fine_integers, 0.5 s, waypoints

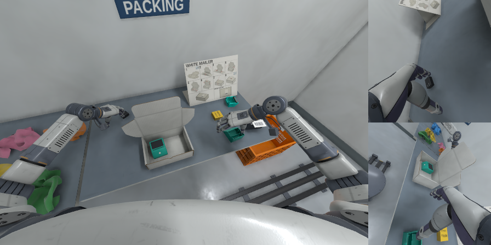R 463 -235 964, 10 0 -100, 7 100 1, 96, tips 15 -12 123, 21 106 124, 4 107 125, -12 107 122, -28 105 102. L 580 407 909, 18 24 -95, -80 60 1, 90, tips 15 7 124, 21 -96 127, 4 -101 125, -13 -101 122, -28 -100 104. Base. Head 0 53. Camera 125 0 1485, 60 0 -80, 0 -100 0
46310,-23478,96434,1045,30415,50,9600,1484,-1239,12290,2060,10613,12404,358,10676,12508,-1233,10688,12160,-2825,10459,10210,57976,40659,90889,-12763,25641,2062,9046,1496,725,12441,2114,-9571,12713,383,-10070,12545,-1285,-10070,12159,-2813,-10049,10439,0,0,0,-25,9243

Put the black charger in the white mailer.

46208,-23475,96437,1046,30412,65,9600,1524,-1214,12320,2056,10611,12412,361,10681,12504,-1248,10661,12170,-2836,10472,10222,69675,41925,86171,-12740,25595,2068,9060,1542,790,12428,2150,-10089,12483,388,-10111,12541,-1289,-10067,12157,-2736,-10078,10431,12,-20,2,-54,9242
